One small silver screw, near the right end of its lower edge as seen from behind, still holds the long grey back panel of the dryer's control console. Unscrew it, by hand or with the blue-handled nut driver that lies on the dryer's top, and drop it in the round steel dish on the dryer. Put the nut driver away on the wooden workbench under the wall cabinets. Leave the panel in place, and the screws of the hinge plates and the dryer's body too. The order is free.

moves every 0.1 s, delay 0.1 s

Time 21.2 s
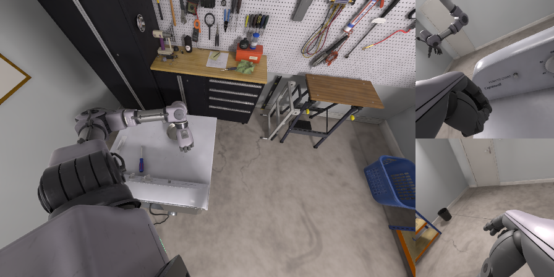C562 R599672157574566514497524403096t515488623i526605624m505606625r484606622l460602603e497646134 L465674326491600498472499596000t515451618i521446624m505448623r489449619l470446608e395607319 E555562

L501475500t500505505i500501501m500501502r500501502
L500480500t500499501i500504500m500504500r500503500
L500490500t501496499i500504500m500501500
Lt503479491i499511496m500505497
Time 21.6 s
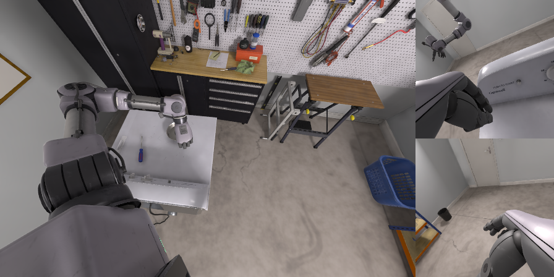C562 R599672157574566514497524403096t515488623i526605624m505606625r484606622l460602603e497646134 L466664326491600498472499596000t515458625i521446625m505448625r489449622l471448610e395586329 E555562

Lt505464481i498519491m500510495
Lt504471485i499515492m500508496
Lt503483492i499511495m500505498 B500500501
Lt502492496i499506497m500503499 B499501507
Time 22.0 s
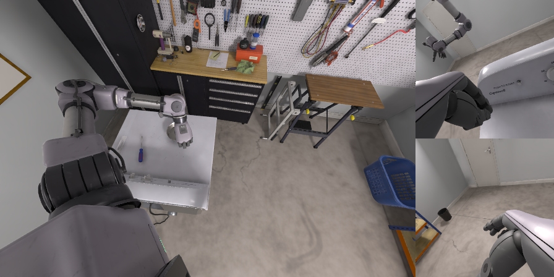C562 R599672157574566514497524403096t515488623i526605624m505606625r484606622l460602603e497646134 L466664326492600498472500596000t514452623i521446625m505448625r489449622l471448610e396584330 E555562

Lt501501500i500502500m500501500 B498503518
Lt500501500i500501500 B497506531
Lm500501500 B496509544
Lt500499499 B495511555
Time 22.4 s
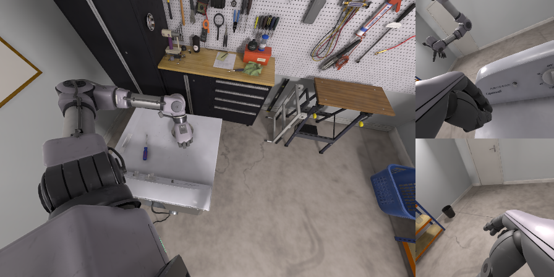C562 R599672157574566514497524403096t515488623i526605624m505606625r484606622l460602603e496646133 L466664326492600498472500596000t515456623i521446626m505448625r489449622l471448610e398584331 E555562

B494512565
B494513573
B493514577
Li500502499 B493514577
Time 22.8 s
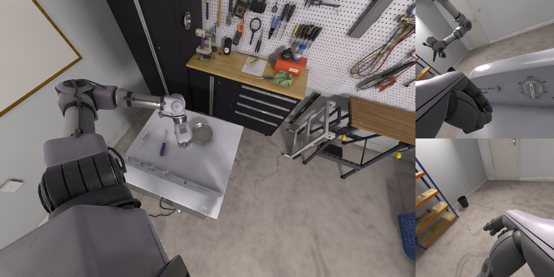C562 R599672158574566514497524403096t515488623i526605624m505606625r484606622l460602603e496646133 L466664326492600498472500596000t515456623i521446626m505449625r489449622l471448610e400584331 E555562

B492514579
B493514577
B493513572
B494512565
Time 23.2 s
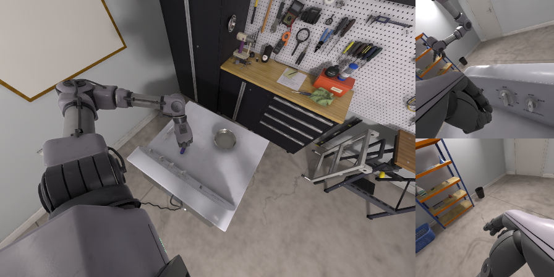C562 R599672157574566514497524403096t515488623i526605624m505606625r484606622l460602603e495646133 L466664326492600498472500596000t515457623i521446625m505449625r489449622l471448610e400584331 E555562

B495510553
B496508543
B497506531
B499503519
